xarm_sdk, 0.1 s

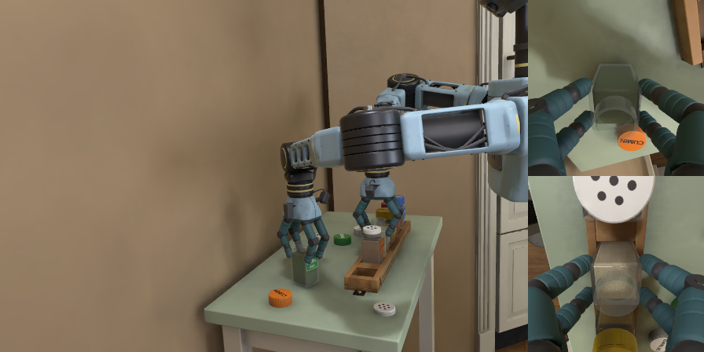R 369 -67 84, 0 0 -100, 100 -10 0, 40, tips 18 -28 130, 19 29 131, -19 28 131, -19 -28 131. L 517 104 73, 0 0 -100, -88 48 0, 40, tips 19 27 130, 19 -29 131, -19 -29 131, -19 28 131. Base. Camera 242 1046 420, 35 -92 -17, -94 -34 -7
right.set_servo_cartesian([369.1, -67.1, 83.9, 180.0, 0.1, 84.4])
right.set_gripper_position(305)
right.move_thumb(18.5, -27.7, 130.4)
right.move_index(18.6, 28.6, 130.8)
right.move_middle(-18.6, 28.4, 130.8)
right.move_ring(-18.6, -27.9, 131.1)
left.set_servo_cartesian([517.0, 103.7, 73.4, 179.8, 0.0, -118.6])
left.set_gripper_position(304)
left.move_thumb(18.5, 27.2, 130.4)
left.move_index(18.6, -29.0, 131.0)
left.move_middle(-18.6, -28.6, 130.7)
left.move_ring(-18.6, 27.7, 130.9)
base.move(0.0, 0.0, 0.0)

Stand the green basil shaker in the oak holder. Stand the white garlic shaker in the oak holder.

right.set_servo_cartesian([369.1, -67.0, 80.9, 179.9, 0.0, 84.4])
right.set_gripper_position(191)
right.move_thumb(18.5, -19.7, 128.4)
right.move_index(18.6, 15.6, 127.8)
right.move_middle(-18.6, 15.4, 127.8)
right.move_ring(-18.6, -14.9, 128.1)
left.set_servo_cartesian([517.0, 103.6, 73.8, 179.8, 0.0, -118.6])
left.set_gripper_position(190)
left.move_thumb(18.5, 11.1, 125.9)
left.move_index(18.6, -3.0, 122.4)
left.move_middle(-18.6, -3.7, 123.1)
left.move_ring(-18.6, 3.4, 123.1)
base.move(0.0, 0.1, 0.0)
